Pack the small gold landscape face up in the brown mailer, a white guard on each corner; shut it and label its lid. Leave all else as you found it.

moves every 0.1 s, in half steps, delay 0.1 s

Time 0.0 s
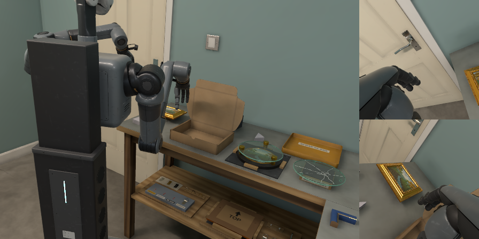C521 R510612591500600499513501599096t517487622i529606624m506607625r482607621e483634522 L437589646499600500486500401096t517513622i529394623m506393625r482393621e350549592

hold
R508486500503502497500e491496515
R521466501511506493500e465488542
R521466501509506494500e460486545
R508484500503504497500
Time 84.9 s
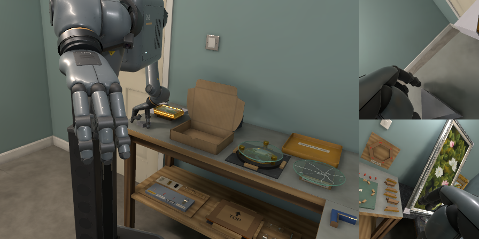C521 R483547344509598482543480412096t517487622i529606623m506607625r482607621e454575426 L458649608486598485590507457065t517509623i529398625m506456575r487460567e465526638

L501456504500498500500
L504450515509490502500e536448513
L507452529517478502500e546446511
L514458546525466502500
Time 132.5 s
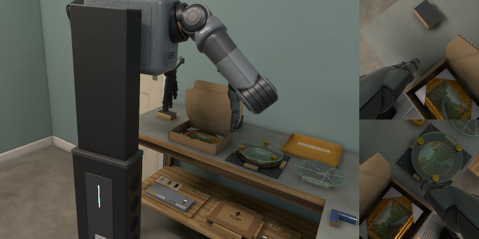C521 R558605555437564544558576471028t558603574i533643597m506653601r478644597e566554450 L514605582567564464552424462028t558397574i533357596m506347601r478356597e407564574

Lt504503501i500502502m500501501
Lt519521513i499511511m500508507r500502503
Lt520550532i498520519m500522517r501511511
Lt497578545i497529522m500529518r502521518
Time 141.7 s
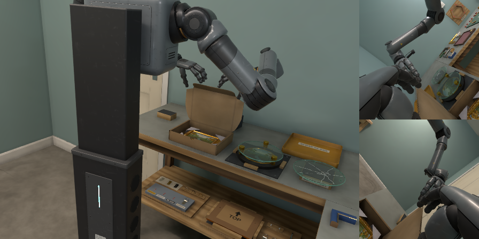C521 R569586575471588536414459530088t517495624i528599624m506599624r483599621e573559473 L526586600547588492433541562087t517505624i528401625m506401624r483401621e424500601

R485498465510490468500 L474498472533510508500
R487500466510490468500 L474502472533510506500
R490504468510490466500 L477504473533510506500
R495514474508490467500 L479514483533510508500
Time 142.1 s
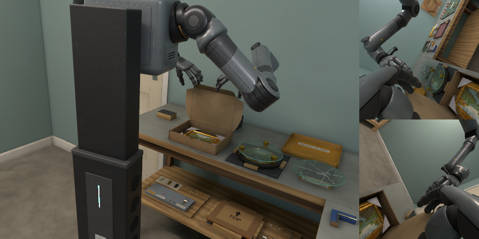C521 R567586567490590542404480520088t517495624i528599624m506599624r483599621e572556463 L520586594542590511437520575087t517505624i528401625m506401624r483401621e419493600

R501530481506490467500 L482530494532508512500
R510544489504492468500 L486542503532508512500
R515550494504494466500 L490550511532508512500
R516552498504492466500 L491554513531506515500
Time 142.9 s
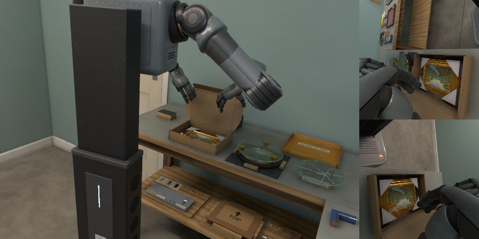C521 R573603564525582551404527503088t517495624i528599624m506599624r483599621e571553455 L515603599533582546451473583087t517505624i528401625m506401624r483401621e426493600

R541514541501470489500 L518514553511530503500
R534508535500476494500 L516506546507526502500
R523504525501482496500 L510504530504518501500
R509500510501490498500 L503500514
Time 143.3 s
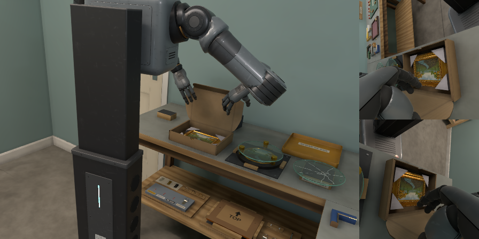C521 R581606573520580556407534485088t517495624i528599624m506599624r483599621e577552465 L519606610541579545469465588087t517505624i528401625m506401624r483401621e435492599

L499500502500502500500
hold
R500500500
L502500501
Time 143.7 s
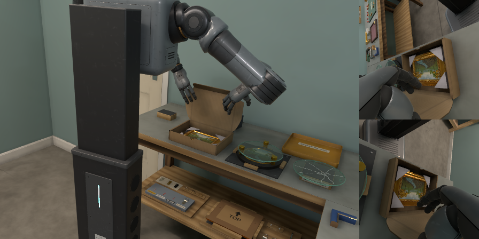C521 R582606573519579558408535482088t517495624i528599624m506599624r483599621e578552467 L519606611542579545471465589087t517505624i528401625m506401624r483401621e436493599

R500502515500504500500 L513502509
R497500528502506500500 L522502515502498500500
R487500530502510500500 L531502507500494500500
R478498526500512500500 L534498495498490499500
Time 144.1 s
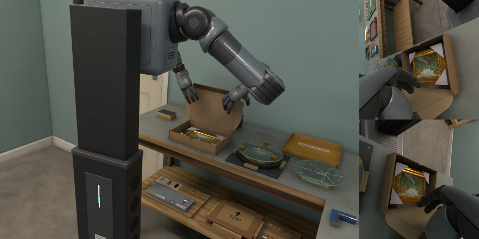C521 R581606577521579557408535486088t517495624i528599624m506599624r483599621e578553470 L522606613541579546470464588087t517505624i528401625m506401624r483401621e439494598

R474496519500516502500 L532496488500486498500
R476496512502522501500 L523496486500480500500
R476500504502528500500 L516500481500474500500
R477504500500530500500 L511502479500468498500
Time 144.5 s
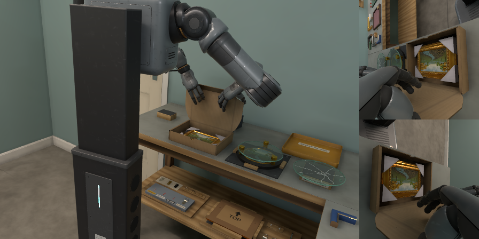C521 R577606581529579554406535500089t517494623i528599624m506599624r483599621e576555472 L528606611535579550459465584088t517506624i528401625m506401624r483401621e443494597

R476506496500530502500 L511506477500468498500
R475506498500528502500t501504501 L512508476500470498500
R474510503500526502500t502507502r500500501 L515510478500472500500t502493502
R474512505502524501500t503509503 L519510479500474500500t503491502
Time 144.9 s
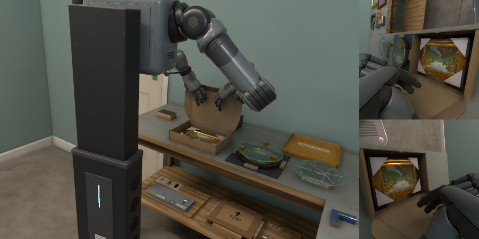C521 R572606580540579547408535519096t514487621i528599624m506599624r483599621e572559469 L529607606524579557441466573095t515513621i528401625m506401624r483401621e444495597

R475514506500520502500t504511503 L522510480498480499500t503489503r500499500
R476514510500514502500t504513504 L519510485498484499500t504487503
R484514510500508502500t505515504 L515510492
Rt505517504 Lt504487503
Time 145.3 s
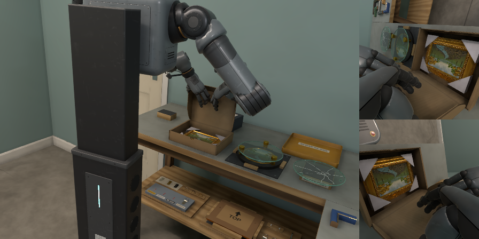C521 R568606580546578542412536530096t515485621i528599624m506599624r483598622e569562469 L531607602517579559432466565092t516510622i528401625m506401624r483401621e446497596

R497514505499502504500t504519505 L504508501500498500500t503489503
Rt504518504r500501499 L504506501t502489503
Rt504518504
R499514504t505519504
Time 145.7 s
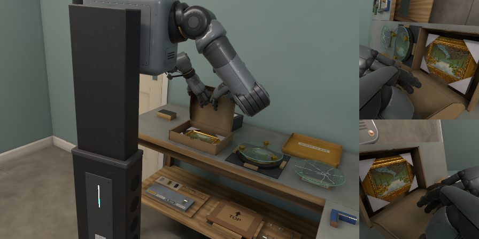C521 R568606580547578541412536532093t516490622i528599624m506599624r483599621e568563469 L532608602516579559431466564085t518503624i528401625m506401624r483400621e447498596

Rt504519504 Lt500495501
Rt503516503
Rt501509501 Lt499498500
Rt500507501 Lr500501500
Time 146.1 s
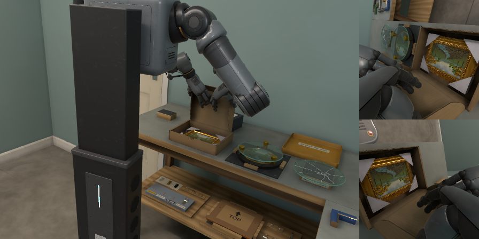C521 R568608581545579541412534532078t520504626i528599624m506599624r483599621e568563469 L532608603516579559431466564083t519501625i528401625m506401624r483400621e447498596

Rt499502500 Lt498499500
R497498497501494506500t498500500 L498498499497506497500t498500500
R499494494503488512500t497498499 L495494497491512490500t498501500
R497490488505480521500t497498499e508488483 L490488494483520484500t498501500
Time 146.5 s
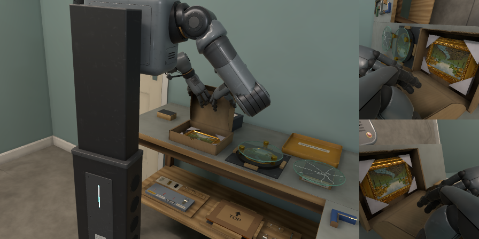C521 R568608580542580543410531529079t520504626i528599624m506599624r483599621e568563468 L532608602519580557432469567085t518503624i528401625m506401624r483401621e446498596

R496484483507472529500t497499500e510484483 L483482492478528479500
R495480479508468533500t497497499e512484489 L481480488475532475500
R496480478509468537500t498498500 L482480488473534474500t499499499
R501482481510468539500t498498499 L484482494471532474500t499500499
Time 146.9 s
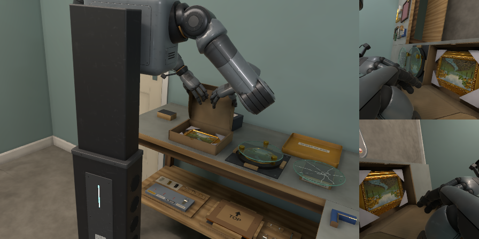C521 R566604577513583554401508511086t517497624i528599624m506599624r483599621e570559465 L530604599543583536445492583087t517505624i528401625m506401624r483401621e431505601

R507482486510470539500 L485482498468530473500
R510484489507472542500 L484484502466528474500t499497500e487534499
R514484488506472546500 L483484506464526474500t499495501e503536497
R514484490506474546500 L485484508462524475500e515544494
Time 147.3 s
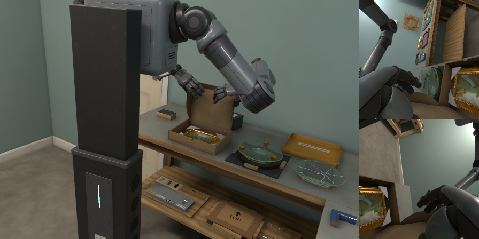C521 R566600574476577559403477489090t517493623i528599624m506599624r483599621e571560469 L526600598564577505465523591090t517508622i528401625m506401624r483401621e423513601

R514486490503476545500 L485486508462524475500e524554490
R515486492504478547500t498504501 L485486508461522475500e531560484
R513486495502484547500 L490486509459516476500t499495502
R514488498497496546500t498505501 L494488510456504480500t499494502
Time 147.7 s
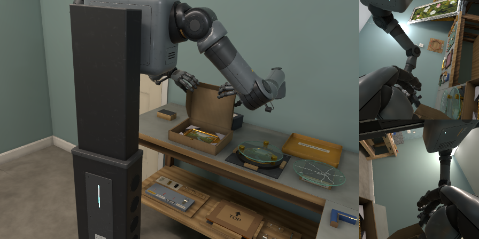C521 R569596571442560555420447473090t517493623i528599624m506599624r483599621e573561480 L523596599575560473487553584090t517508623i528401625m506401624r483401621e427523599

R512490505491506546500 L499490511455492485500t499493502
R510490508487514547500t499506501 L503490512453484487500
R510490508487518547500t499506501 L505490511454482489500t500493501
R509492510484522541500t499507502 L507490513455476495500
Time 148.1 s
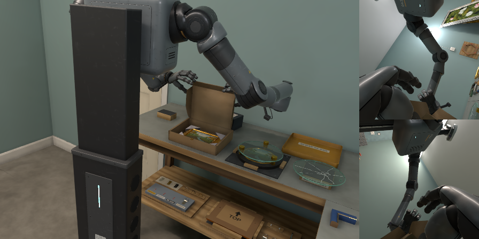C521 R572593572429540557441421482090t516493623i528599624m506599624r483599621e571563488 L523593602583540462489579560089t516507623i528401625m506401624r483401621e430537594

R505496513478528535500 L511492512457470503500
R504496515474534527500 L513494509463466509500t501494501e454496508
R500498515472536522500t501506501 L515494509469464514500e449486511
R500498515471538518500t501505501 L517496508471462518500e444488508
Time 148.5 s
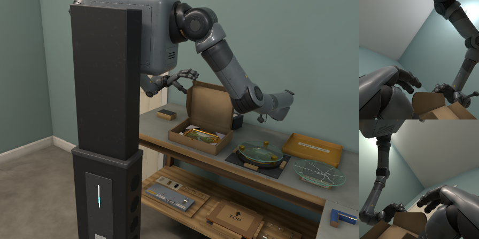C521 R574591576435534567460408508088t515494624i528599624m506599624r483599621e567567483 L524592606590534472475592531088t516506623i528401625m506401624r483401621e423541593

R500500515470540514500t502504501e477502427 L517498508474458519500e441490503
R498502517470538510500t502505501 L518500508479460524500t502494501
R496504517466536505500t503505501 L518502506480464528500
R493508520462530495500 L522506505485470537500
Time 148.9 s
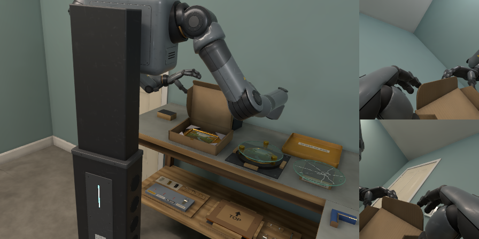C521 R576592579452546575475411538088t515495624i528599624m506599624r483599621e563567468 L527592609588546493454589505087t516505623i528401625m506401624r483401621e411538594

R490512519460522488500 L523510502491476544500t502496501
R490512517466516488500t504504500 L520510499495484536500
R492508510477510491500e533460483 L513508495496492524500t503497501e488512493
R494504508484508494500t504503501e530464490 L510506498497494519500e494516491
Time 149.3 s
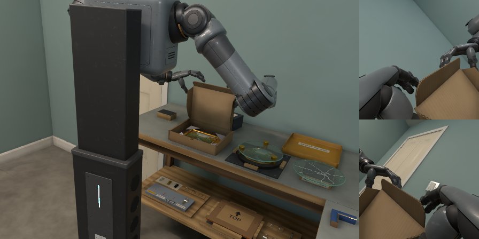C521 R575594583467568566476427564088t515495623i528599624m506599624r483599621e567559459 L530595611574567503433574491086t516504624i528402625m506401624r483401621e403538593

R494506508484508496500t504504501 L510506498496494517500
R492506508484506496500t504505501 L510504491496496516500e514474515
R492504508484506494500t504505501 L514500488496498516500t502498501e533440533
R494504508486506495500 L514502490496498516500t503497501e547418539
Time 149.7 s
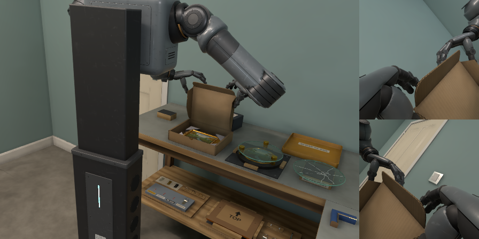C521 R575596584474576559476436573089t517494623i528599624m506599624r483599621e574551458 L532596611565576504425565487087t516505624i528402625m506401624r483401621e403538593

R495504505491504498500 L509504496497496513500
R496502501496502499500t503506502
hold
hold
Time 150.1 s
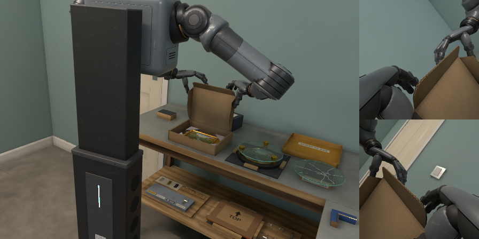C521 R575597585477580555477441577089t517494623i528599624m506599624r483599621e578545458 L533597611559580505421559485088t516506624i528402625m506401624r483401621e410525599

Lt504496501
hold
hold
R492504500496494499500 L505502488499508504500t503495501
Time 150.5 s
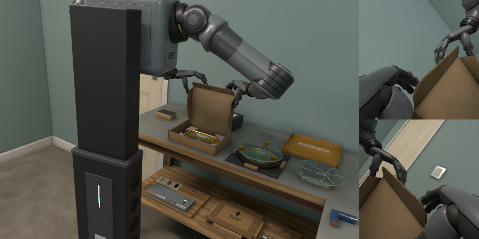C521 R575596585477580555476441577088t517494624i528599624m506599624r483599621e578545458 L532596611559580505421559485088t517506624i528402625m506401624r483401621e410525599

R483504496490488494500t502505501 L506504484501516510500
R478508493487482491500 L507506480502522514500
R473510492485478489500 L508510475503526518500
R473512490482476488500 L508512473501526520500
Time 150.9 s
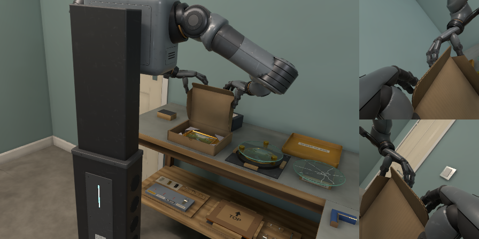C521 R572598583476585547465448578089t517494624i528599624m506599624r483599621e581541460 L532598609553585500415553496089t517507623i528402625m506401624r483401621e412523599

R470512489483476490500 L506510474501526520500t504494502
R470514481488476493500t503507501 L500512467500528515500
R468516471493478498500 L492516459498528509500t503493502
R468518463501482504500e491512488 L482520455498524500500
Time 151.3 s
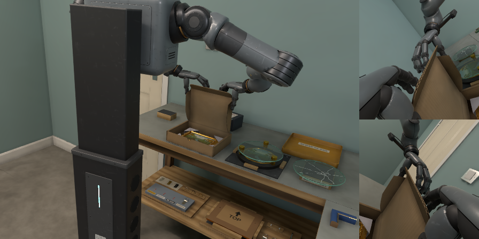C521 R567600579476591534448458574089t516494623i528599624m506599624r483599621e585536465 L532600604541591492410542514091t518508623i528402625m506401624r483401621e416522600

R469520460504484507500t503507502e482522480 L478522454497520495500
R472524462506484507500e480526480 L476524455496516493500
R472528464505484505500t504508502 L478526454496516493500t501492501
R473530466503482503500 L478530456496518493500
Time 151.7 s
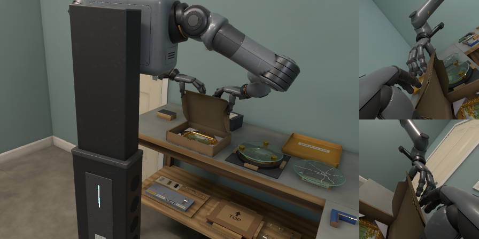C521 R561604571469589533440454566090t517493623i528599624m506599624r483599621e583539461 L527604595542590486414544526089t518507624i528402625m506401624r483401621e409532596

R475530467503482503500 L481530457499518494500t501491501e486542479
R476528471502486501500t501508502 L484528461499516496500e492530484
R479524476502488501500 L489524466499514496500t500492501e497526486
R486516487502492501500t500509502 L496516476497510497500
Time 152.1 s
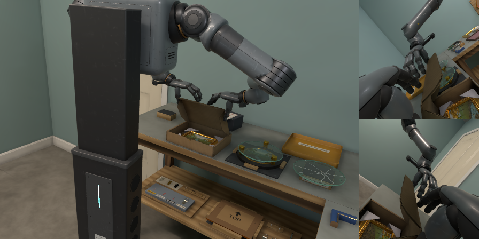C521 R556609564465588532433453558089t518493624i528599624m506599624r483599621e580543459 L522610588543588482420547536087t518505623i528402625m506401624r483401621e405540592

hold
L504502491t501492502
R496504501t500509501 Lt501492502
hold
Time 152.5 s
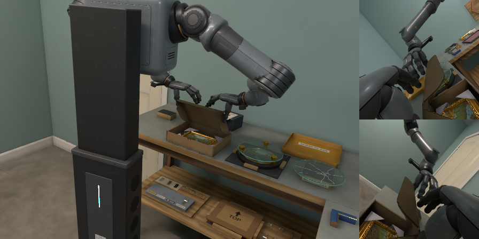C521 R555610563464588532432452556089t518494624i528599624m506599624r483599621e579544458 L521611586544588480421548538088t517506623i528402625m506401624r483401621e405542591

R492512494500494500500t500509501 L500512485500506500500
R486522487500490500500t500509501 L496522476500512500500
R483528484502488500500 L493530471500514498500
R481532484501486498500 L493532471501514498500t501493502
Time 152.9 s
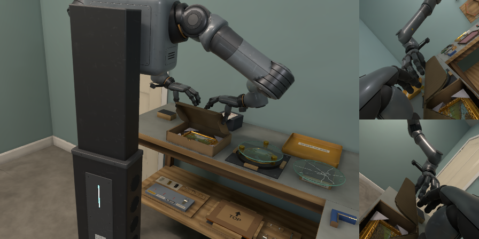C521 R554613561463588530429452553088t517495623i528599624m506599624r483599621e579544458 L520613584542588479423547543087t517505624i528402625m506401624r483401621e405543591

R483532484501486496500 L494534470502514500500
R484532486501486496500t499508502 L495534474502514501500
R487532489499488496500 L496532478502514501500t500492501
R487530491499488496500 L496530478500514502500t500494501
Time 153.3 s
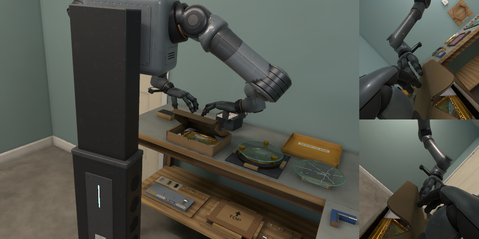C521 R551620557463589527423455545088t518495624i528599624m506599624r483599621e577547459 L518620580540589479427545551087t518505624i528402625m506401624r483401621e406547589

R490528492499488496500 L499528480500512502500t500493501
R490526494497490497500 L499526482501512504500e520506499
R490526494497490497500t498508501 L500524484501512504500t500493501e520504499
R490524494499490496500 L498524484500510502500e518508497
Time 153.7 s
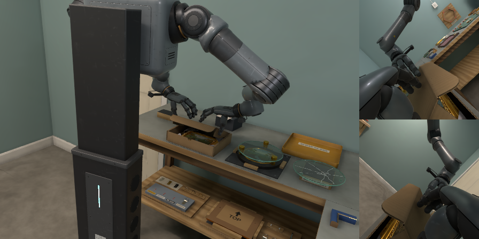C521 R550625555464590523419458540088t518495624i528599624m506599624r483599621e577549461 L517625578536591478430542558088t517505624i528402625m506401624r483401621e409549588

R491516498 L500516485t499493501
L501506489
hold
hold
R504494493501500506500 L491492498493500496500t500495501i500502500m500502500r500502500
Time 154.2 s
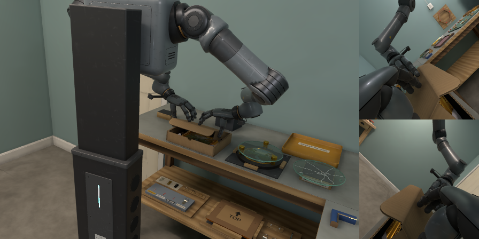C521 R549628554465591522417459537088t517494623i528599624m506599624r483599621e577550462 L516628577534591478431541560087t516505623i528402625m506401624r483401621e411549588

R515484486503504512500 L481482505490498492500t501498500i499508500m500508500r501507500
R519470487502504510500e505484486 L480470509492496494500t501500500i499512500m500512500r501512500
R519458493499504504500 L487456514495496497500i499512500m500512500r501512500
R518450508497502497500t501498500 L501446518500498502500t500502500i499512500m500512500r501512500
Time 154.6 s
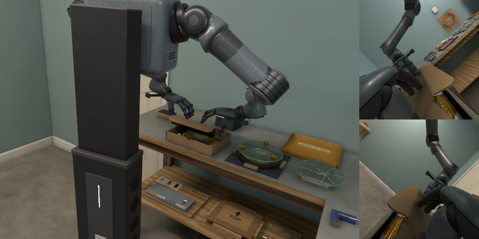C521 R552624552461588525420454538082t516500624i528599624m506599624r483599621e577548460 L513624578538589475432546557078t517503624i528409625m506408624r483408621e406549587

R518446520496500493500t501494499 L512444522505500505500t500495500i500499500m500499500r500504500
R516456523498500492500t501493499 L516456521505502505500t500493500i500498500m500497500r500502500e510462524
R513468519499500496500 L515468517t500493500m500496500
R505484511 L507484511
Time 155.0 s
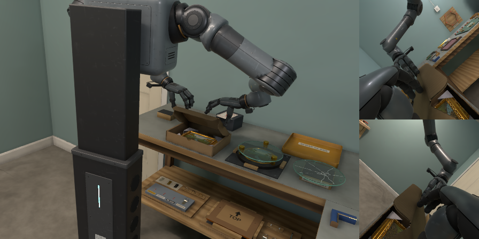C521 R556613555465590524419458540086t517497624i528599624m506599624r483599621e581542460 L514613583536590477430543557070t517500624i527414625m506414624r484417621e405542591

Lt500498500i500501500m500501500r500502500
Li500502500m500502500
Lt500493500i500505500m500505500r500502500
L500500498t500490500m500505500
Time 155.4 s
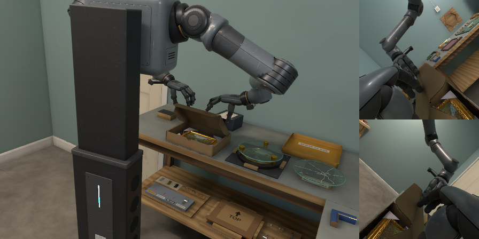C521 R556611557465591523418458540088t517495624i528599624m506599624r483599621e581541460 L515611584536590477430543558066t517497624i527414625m506414624r484419621e406541592

Lt500496500i500505500m500505500
Lt500501500i500500499m500499500r500501500
Ri500499501 Lt500503500i500497500m500496500r500499500
Lt500507500i501491500m500490500r499490501
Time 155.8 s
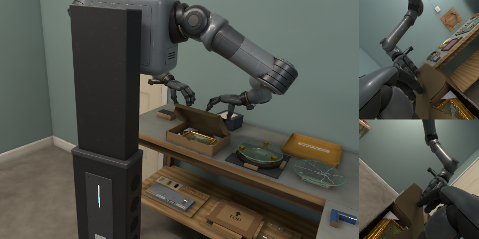C521 R556611557465591523419458540088t517495624i528599624m506599624r483599621e581542460 L515611584536590477430543558058t517492624i527417625m506419624r484420621e406541592

Lt500511500i501489501m500486500r499484500
Lt500511500i501488500m500487500r499484500
Lr499490499
hold
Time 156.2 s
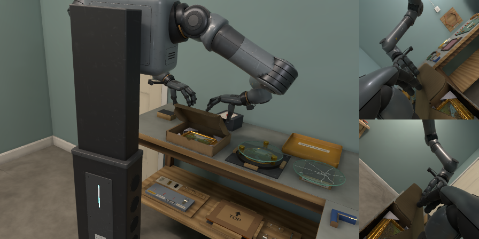C521 R556611557465590523419458540088t517495624i528599625m506599624r483599621e581542460 L515611584536590477430543558082t516503624i528406625m506404625r483405622e406541592

hold
Li500499500
R502502500500506502500i500500499 L499502502498494500500
R502506501500514506500 L499504502495484497500
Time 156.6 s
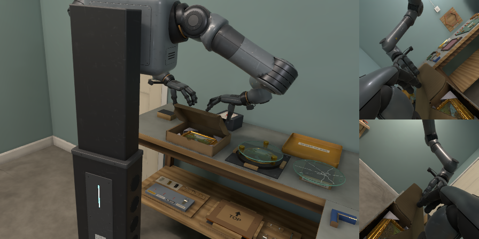C521 R556611557464590524419458540088t517495624i528599625m506599624r483599621e581542460 L515611584536590477430543557088t516506624i528401625m506401625r483401621e406541592

R501508504500520508500 L500506500495480495500
R497508503502520508500 L502506500495482495500
R491506506503514505500i500500501 L507506496495488495500
R486506510503508503500 L514504490495492497500
